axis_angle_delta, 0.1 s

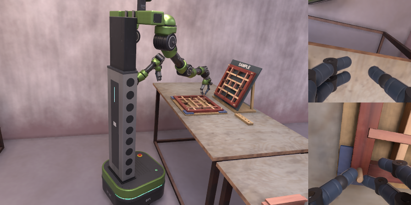R 756 -52 49, -5 2 -100, -99 15 5, 15, tips 0 -11 146, 12 34 147, -12 9 145. L 440 286 145, 14 3 -99, 28 96 7, 23, tips 0 21 145, 12 -20 147, -12 -19 146. Base. Camera -869 -1398 677, 57 75 -34, 81 -59 5

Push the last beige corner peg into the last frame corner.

right position: 0.0 0.0 -0.6; gripper: 0.0; thumb: 0.0 0.4 -0.1; index: 0.0 -0.1 0.0; middle: 0.0 -0.5 -0.2
left position: 0.0 0.0 0.0; thumb: 0.0 0.0 0.0; index: 0.0 0.1 0.0; middle: 0.0 0.0 0.0
base: 0.0 0.0 0.0
